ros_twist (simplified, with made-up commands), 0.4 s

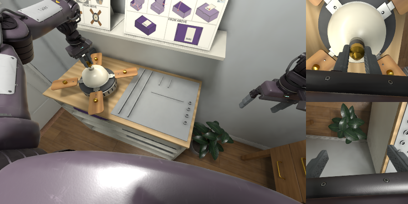R 434 -357 1092, 0 0 -100, 0 100 0, 110. L 602 476 1048, 0 0 -100, -94 34 0, 26. Base. Head 10 57. Camera 125 13 1498, 53 10 -84, 18 -98 0

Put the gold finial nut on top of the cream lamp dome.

right_twist: {linear: {x: 0.000, y: 0.000, z: 0.000}, angular: {x: 0.00, y: 0.00, z: 0.00}}
right_gripper: {position: 0.110}
left_twist: {linear: {x: 0.000, y: -0.001, z: -0.013}, angular: {x: 0.00, y: 0.00, z: 0.00}}
left_gripper: {position: 0.000}
cmd_vel: {linear: {x: 0.000, y: 0.000}, angular: {z: 0.000}}
head: {pan: 0.00, tilt: 0.00}
